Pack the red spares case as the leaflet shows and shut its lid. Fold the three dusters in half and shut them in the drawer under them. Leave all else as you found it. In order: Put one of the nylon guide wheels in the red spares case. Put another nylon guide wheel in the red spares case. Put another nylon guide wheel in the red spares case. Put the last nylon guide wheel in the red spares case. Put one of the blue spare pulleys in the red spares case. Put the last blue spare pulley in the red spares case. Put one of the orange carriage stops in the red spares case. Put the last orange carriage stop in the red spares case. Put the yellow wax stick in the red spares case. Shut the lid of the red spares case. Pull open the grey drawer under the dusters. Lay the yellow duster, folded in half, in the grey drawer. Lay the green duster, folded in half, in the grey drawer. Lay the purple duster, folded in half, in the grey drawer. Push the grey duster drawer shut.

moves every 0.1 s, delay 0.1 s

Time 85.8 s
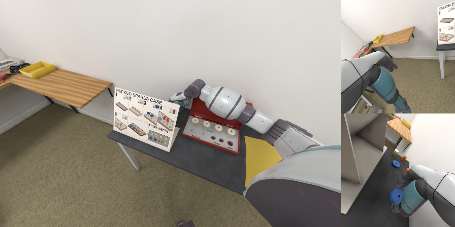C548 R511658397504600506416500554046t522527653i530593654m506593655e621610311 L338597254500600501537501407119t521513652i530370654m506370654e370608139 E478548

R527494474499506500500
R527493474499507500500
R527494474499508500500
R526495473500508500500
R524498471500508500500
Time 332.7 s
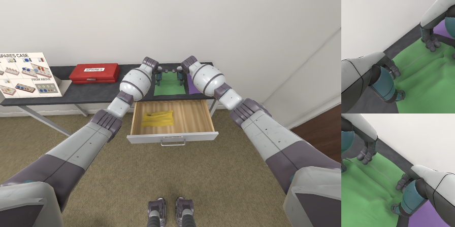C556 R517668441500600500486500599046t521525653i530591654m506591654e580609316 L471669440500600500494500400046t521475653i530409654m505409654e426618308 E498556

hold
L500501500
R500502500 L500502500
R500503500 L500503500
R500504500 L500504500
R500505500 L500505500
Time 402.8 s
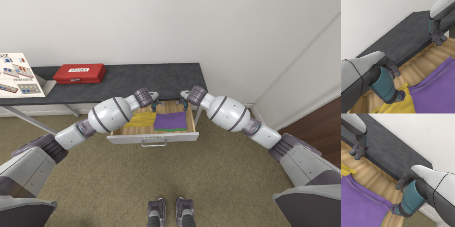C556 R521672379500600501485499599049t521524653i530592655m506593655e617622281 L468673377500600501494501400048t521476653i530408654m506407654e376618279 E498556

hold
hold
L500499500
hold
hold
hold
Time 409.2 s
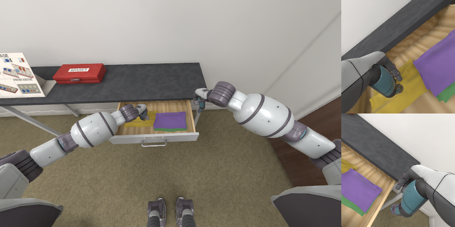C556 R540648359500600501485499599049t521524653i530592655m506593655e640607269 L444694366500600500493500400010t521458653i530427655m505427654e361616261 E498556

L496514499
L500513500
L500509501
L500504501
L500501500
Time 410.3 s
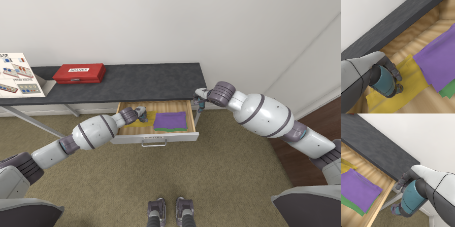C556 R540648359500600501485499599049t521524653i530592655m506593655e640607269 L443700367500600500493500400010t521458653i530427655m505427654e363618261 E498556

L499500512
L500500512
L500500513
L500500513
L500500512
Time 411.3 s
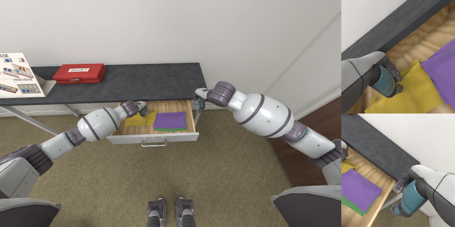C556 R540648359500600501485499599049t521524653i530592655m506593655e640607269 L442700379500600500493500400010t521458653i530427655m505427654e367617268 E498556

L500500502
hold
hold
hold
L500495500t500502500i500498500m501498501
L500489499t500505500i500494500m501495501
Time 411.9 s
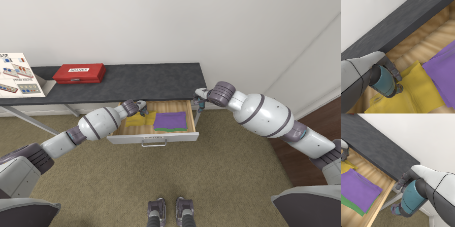C556 R540648360500600501485499599049t521524653i530592655m506593655e640607269 L442700380500600500493500400010t521458653i530427655m505427654e367617269 E498556

L500483499t500508500i500491500m500492500
L501478497t500510500i500490500m500490500
L501473494
L500467493m500492500
L500465491m500493500e487485499
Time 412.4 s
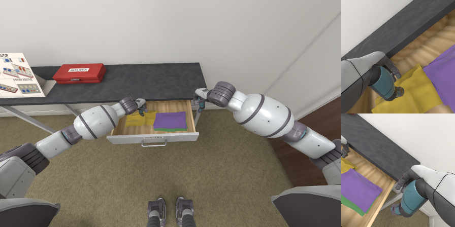C556 R540648359500600501485499599049t521524653i530592655m506593655e640607269 L443689377500600500493500400031t521468653i530416655m506418654e363613267 E498556

L500468489m500495500e487485499
L500470488499500500500m500499500e488486498
L501470487m500502500
L502472484
L503477478
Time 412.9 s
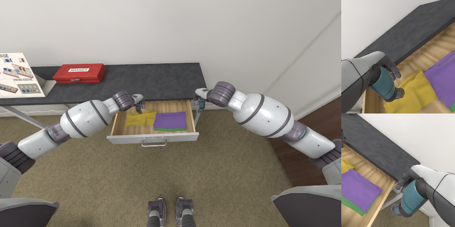C556 R540648360500600501485499599049t521524653i530592655m506593655e640607269 L443672371500600501493501400034t521469653i530415655m506414654e356607266 E498556

L504482474
L505484472
L504487474
L504489478
L503492484e494494496
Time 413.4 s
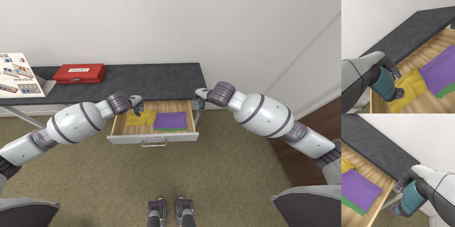C556 R540648360500600501485499599049t521524653i530592655m506593655e640607269 L445663358500600500493500400034t521469653i530415655m506415654e351604260 E498556

L502495489
L501497495
hold
L500500500
hold
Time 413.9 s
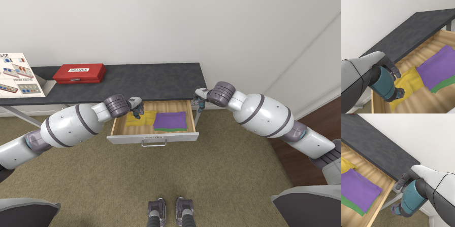C556 R540648360500600501485499599049t521524653i530592655m506593655e640607269 L446661353500600500493500400034t521469653i530415655m506415654e350603259 E498556

hold
hold
L502500495502500500500
L504500489503499500500
L506501482505499499500
L508500477507499499500
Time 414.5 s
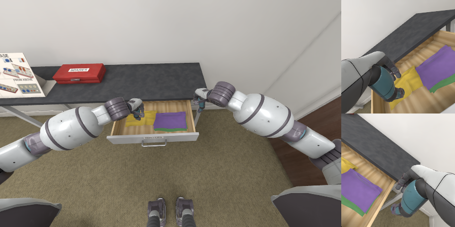C556 R540648360500600501485499599049t521524653i530592655m506593655e640607268 L448661349501600504494504400034t521469653i530415655m506415654e350604256 E498556

L510500471509498500500
L512501467510498500500e498509478
L513502464510498499500e498510477
L513501464511498499500e500512476
L513503465511498500500e503515475
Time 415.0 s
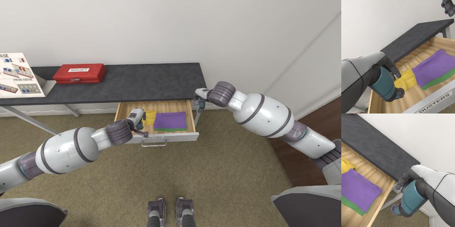C556 R540648359500600501485499599049t521524653i530592655m506593655e640607268 L454661332501597522498522403034t521469653i530415655m506415654e348608244 E498556

L514504466511498500500
L514510468512498500500
L514517470512498500500
L514520471513497500500e514523472
L515521472513497500500
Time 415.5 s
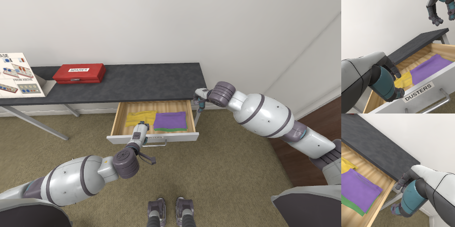C556 R540648359500600501485499599049t521524653i530592655m506593655e640607269 L461666317500590543501543410034t521469653i530415655m506415654e353619229 E498556

L515522472513498501500
L514524473513498501500
L511527479511498500500e516517481
L509531486507499500500e513514489
L506530493505500500500e511511493
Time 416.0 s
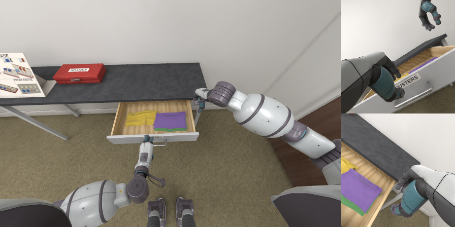C556 R540648360500600501485499599049t521524653i530592655m506593655e640607269 L468679306498579561504561421034t521469653i530415655m506415654e362629218 E498556

L503527496504500500500e509509495
L502520497
L502515498501500500500
L501508499
hold
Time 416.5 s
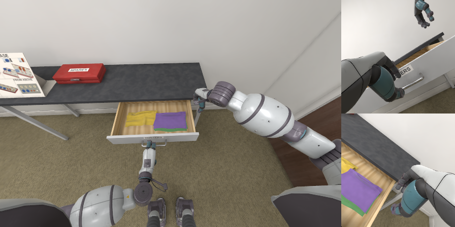C556 R540648359500600501485499599049t521524653i530592655m506593655e640607269 L469689304498577564504564423034t521469653i530415655m506415654e365632216 E498556

hold
hold
hold
L499500500
L499500501
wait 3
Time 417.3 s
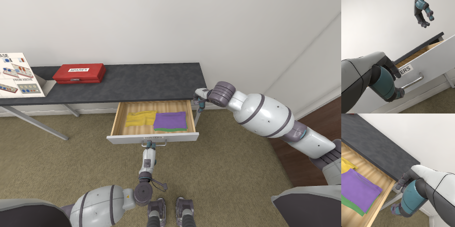C556 R540648359500600501485499599049t521524653i530592655m506593655e640607269 L469689304498577564504564423034t521469653i530415655m506415654e365632216 E498556

R495500501t500503500i500496500m500496500
R489501502t500505500i500495500m500494500
R483502504i500495500
R479502505500501500500t500504500i500496500m500496500
R472502506t500501500i500498500m500499500e478513517
R468503506t501508499i500494499m500496499
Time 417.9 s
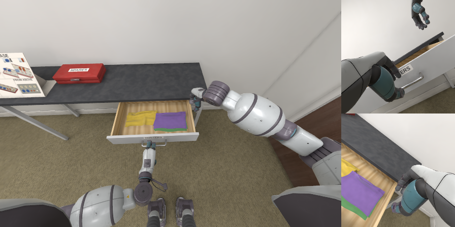C556 R532649361500600501486499599037t521529653i530586655m506586655e631612275 L469689304498577564504564423034t521469653i530415655m506415654e365632216 E498556

R467502507t500502500i500499500m500499500
R467504506500501500500t500505499i500497499m500498499
R467503507t499498500i500503500m500501500
R467502507
R466502507e471509519
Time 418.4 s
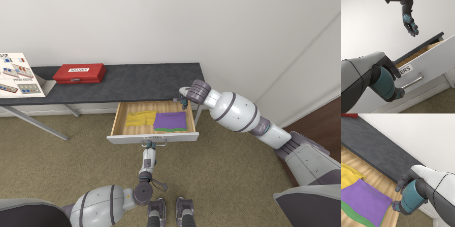C556 R514650365499600500487500599031t522533653i530584654m506584654e615621284 L469689304498577564504564423034t521469653i530415655m506415654e365632216 E498556

R466503506e471508518
R467502507500501500500e470508517
R467503507e469508515
R467503507e469507514
R467502507e469506513
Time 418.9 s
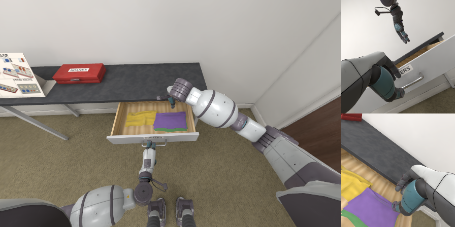C556 R496652369500600500488500599034t521531653i530585654m506585654e599625293 L469689304498577564504564423034t521469653i530415655m506415654e365632216 E498556

R467502507e469505513
R467503506501501500500e469504512
R467505506e469504511
R467506505e470504509
R467508504e471504507
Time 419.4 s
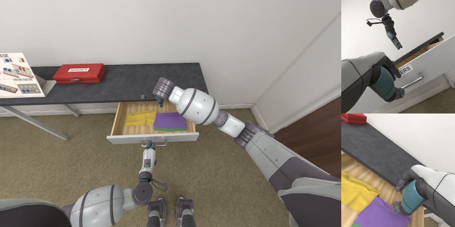C556 R478654372500600500489500599034t521531653i530585654m506585654e582627300 L469689304498577564504564423034t521469653i530415655m506415654e365632216 E498556

R467509503e471503506 L500500500
R468509503e471503506
R468509504e471503505
R467510504e471502505
R467509504
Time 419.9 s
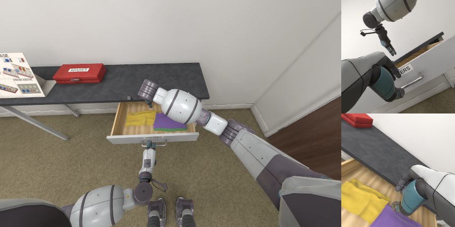C556 R460659374500600500489500599034t521531653i530585654m506585654e566628303 L469689304498577564504564423034t521469653i530415655m506415654e365632216 E498556

R468509503
R468509503
R468510503
R469511503e472498503
R475515503e478499501
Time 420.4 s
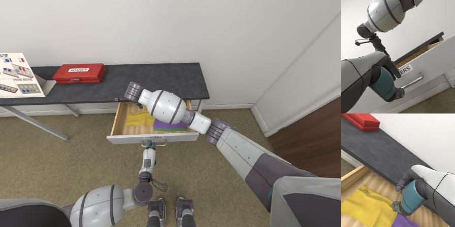C556 R442664376500600500489500599034t521531653i530585654m506585654e550628304 L469689304498577564504564423034t521469653i530415655m506415654e365632216 E498556

R482520502e484502497
R491528501e491505494
R496532501e496507492
R499534501e497508491
R499534500e497508491
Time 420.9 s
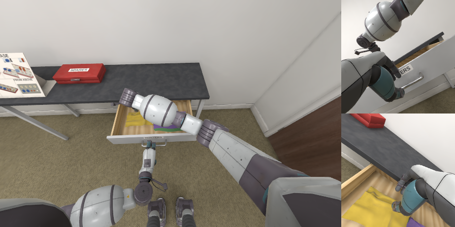C556 R435678377500600500489500599034t521531653i530585654m506585654e544631302 L469689304498577564504564423034t521469653i530415655m506415654e365632216 E498556

R499534501e496507492
R500542501e495508492
R500539504e494506494
R499524503e496502496
R501518499
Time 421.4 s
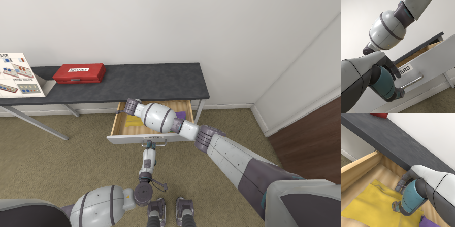C556 R435695378500600501489499599034t521531653i530585654m506585654e542633297 L469689304498577564504564423034t521469653i530415655m506415654e365632215 E498556

R501513498
R500506499
R500503500
hold
hold
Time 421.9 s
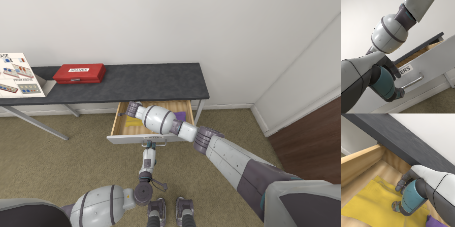C556 R435700378500600501489499599034t521531653i530585654m506585654e541634297 L469689304498577564504564423034t521469653i530415655m506415654e365632216 E498556

hold
R500501500
R500502500
R500502500
R500502500
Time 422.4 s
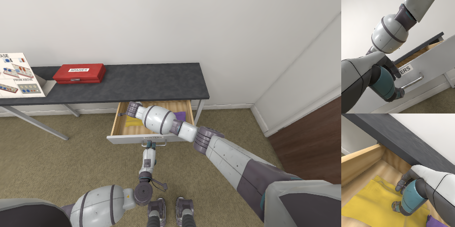C556 R435700378500600501489499599034t521531653i530585654m506585654e541634297 L469689304498577564504564423034t521469653i530415655m506415654e365632216 E498556

R500503500
R500503500
Ri500500501
hold
Ri500501501
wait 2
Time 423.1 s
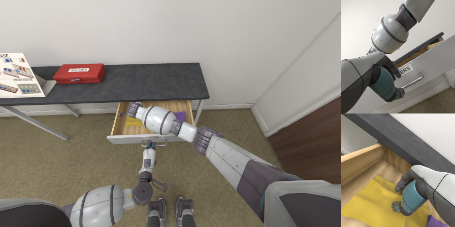C556 R435701378499600501489499599033t521531653i530584655m506585654e541635297 L469689304498577564504564423034t521469653i530415655m506415654e365632216 E498556

R501502500i500502500
R501502500501500500500i500502500
R500503499502500500500
R500503499502500500500
R500503500502500500500t500499501
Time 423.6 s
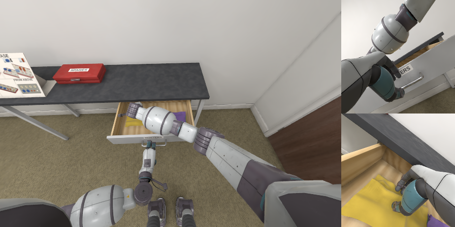C556 R435701378499600502489497599034t521531653i530586655m506585654e541635296 L469689304498577564504564423034t521469653i530415655m506415654e365632216 E498556

Ri500499500
R501503501
hold
R501503500
Rt501498501
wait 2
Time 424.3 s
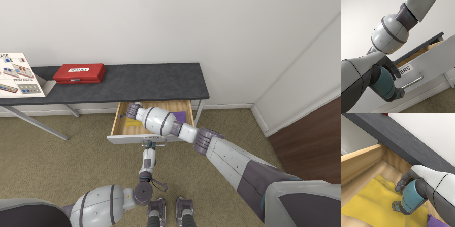C556 R435700378499600503489496599033t521532654i530585655m506585654e541635296 L469689304498577564504564423034t521469653i530415655m506415654e365632216 E498556

hold
Rt501493500i500503500m500504500
R501503498t501489500i500507500m500507500
R501503497t501483500i500510500m500510500
R500502497t500480500i500511500m500511500
R500503497t500480499i500510500m500510500
R500503497t500484499i500506500m500506500
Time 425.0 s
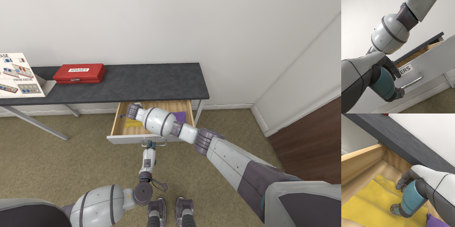C556 R435700377499600504489496599061t522516653i530597655m506597654e542636296 L469689304498577564504564423034t521469653i530415655m506415654e365632216 E498556

R501503496
R501502496t500492499
R501502497t500510501i500494500m500497500
R500503497t500522500i500489499m500494499
R500503497t501530499i500485498m500492499
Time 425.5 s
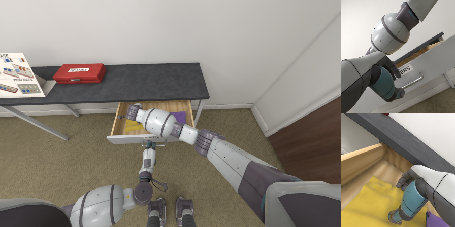C556 R435701375499600503489497599071t522507653i530598655m506600654e542636295 L469689304498577564504564423034t521469653i530415655m506415654e365632216 E498556

R501503497t501526498i500488498m500493499
R501503498t501514498i500492499m500493499
Rt500503500m500493500
Rt500497501i500499501
Rt499495501m500496501
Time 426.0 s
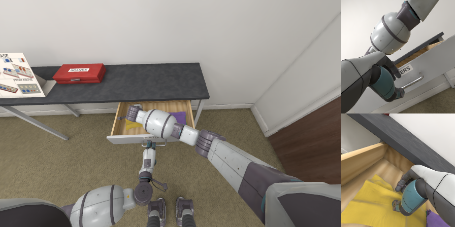C556 R435701374499600504489496599031t522534651i530583653m506588653e543637294 L469689304498577564504564423034t521469653i530415655m506415654e365632216 E498556

Rm500497501
Rt499496501i500499500
hold
Rm500499500
Rt500496501i500500501
R500502500
Rm500499500
R500501500i500499500
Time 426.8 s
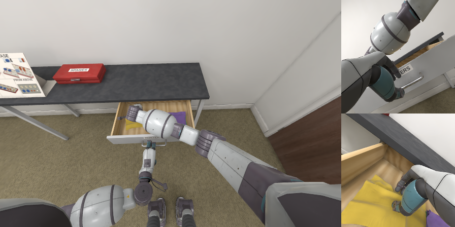C556 R435701374499600504489496599031t522531653i530582655m506583654e543637294 L469689304498577564504564423034t521469653i530415655m506415654e365632216 E498556

Rm500499500
Rt499498501
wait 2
Ri500499500m500499500
hold
Rt500499500
Rt500498500i500501500m500501500
Rt500492501i500508501m500508501
Rt500485500i500517500m500516500
Rt500483501i500519500m500518500
Rt500485500
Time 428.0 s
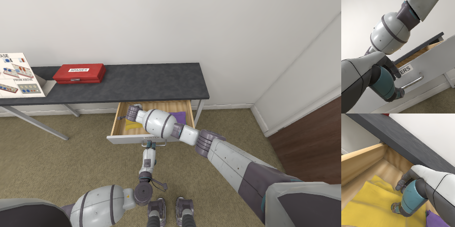C556 R435700374499600504489496599055t522521653i530597655m506597654e543637294 L469689304498577564504564423034t521469653i530415655m506415654e365632216 E498556

Rt500489500
Rt500491500
hold
hold
hold
Rt500499500
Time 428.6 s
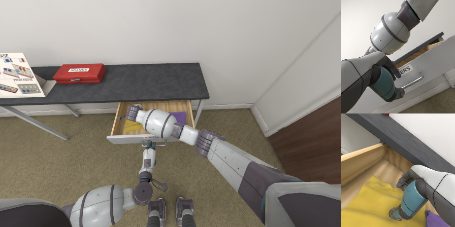C556 R435700374499600503489497599072t521510653i530602655m506602654e543637294 L469689304498577564504564423034t521469653i530415655m506415654e365632216 E498556

Rt500507500i500497500m500498500
Rt500513499i500493499m500496499
R500500500t501518499i500491499m500495499
R500494500t501513499i500493499m500495499
R500486500t500506500i500496500m500495500
R500478499i500497500m500495500
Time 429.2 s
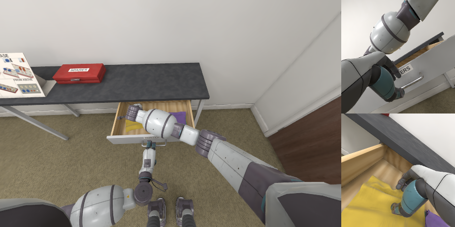C556 R435698374499600504489496599047t522527652i530593654m506596653e543637294 L469689304498577564504564423034t521469653i530415655m506415654e365632216 E498556

R501472498t499491501i500506501m500503501
R502467498t499487501i500510501m500508501e506494508
R502477499e505495508
R501491500t500494500
hold
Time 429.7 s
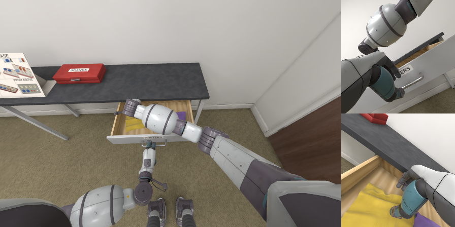C556 R436686373499600504489496599067t521515654i530601655m506601654e546635297 L469689304498577564504564423034t521469653i530415655m506415654e365632216 E498556

Rm500501500
hold
R500500500 L500500500
R501495500
R502488499
R503480498
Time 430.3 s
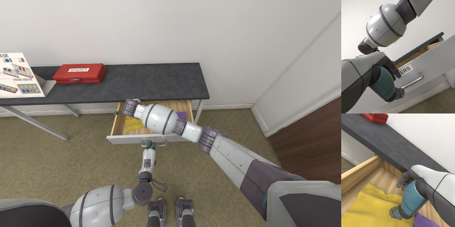C556 R436684373499600504489496599068t521514653i530602655m506602654e546634297 L469689304498577564504564423034t521469653i530415655m506415654e365632216 E498556

R504472497
R507465496e509493508
R512461494e512492509
R522465494499501499500e520495506
R535475494498502500500e528498501
